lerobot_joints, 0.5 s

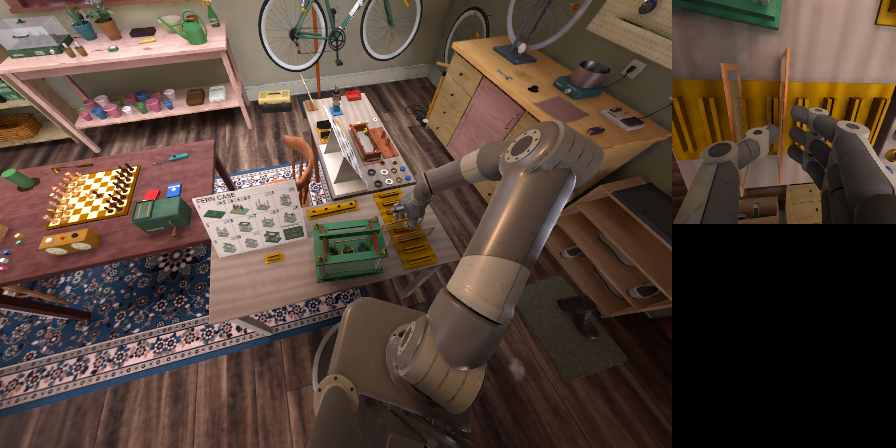R joints 17 53 24 103 -47 29 -5, 623 29 87, 11 5 -99, 86 49 12, 12, tips 0 -19 176, 30 17 178, 0 17 178, -30 17 178. Torso joints 892. Base. Head 16 58. Camera 6 176 946, 50 15 -85, 28 -96 0
{"j1.pos": 17.4, "j2.pos": 53.3, "j3.pos": 23.7, "j4.pos": 103.2, "j5.pos": -46.7, "j6.pos": 28.7, "j7.pos": -4.6, "grip.pos": 8, "thumb_x.pos": 0.0, "thumb_y.pos": -18.9, "thumb_z.pos": 175.7, "index_x.pos": 30.3, "index_y.pos": 16.8, "index_z.pos": 178.0, "middle_x.pos": 0.0, "middle_y.pos": 16.8, "middle_z.pos": 178.0, "ring_x.pos": -30.3, "ring_y.pos": 16.7, "ring_z.pos": 178.0, "t1.pos": 892.2, "forward.pos": 0.0, "left.pos": 0.0, "turn_left.pos": 0.0, "pan.pos": 16.1, "tilt.pos": 58.5}

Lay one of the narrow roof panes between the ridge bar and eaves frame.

{"j1.pos": 16.2, "j2.pos": 55.3, "j3.pos": 22.2, "j4.pos": 102.4, "j5.pos": -47.1, "j6.pos": 26.8, "j7.pos": -3.3, "grip.pos": 0, "thumb_x.pos": 0.0, "thumb_y.pos": -11.4, "thumb_z.pos": 175.8, "index_x.pos": 30.3, "index_y.pos": 9.1, "index_z.pos": 178.2, "middle_x.pos": 0.0, "middle_y.pos": 9.1, "middle_z.pos": 178.1, "ring_x.pos": -30.3, "ring_y.pos": 9.0, "ring_z.pos": 178.1, "t1.pos": 892.3, "forward.pos": 0.0, "left.pos": 0.0, "turn_left.pos": 0.0, "pan.pos": 16.0, "tilt.pos": 58.5}
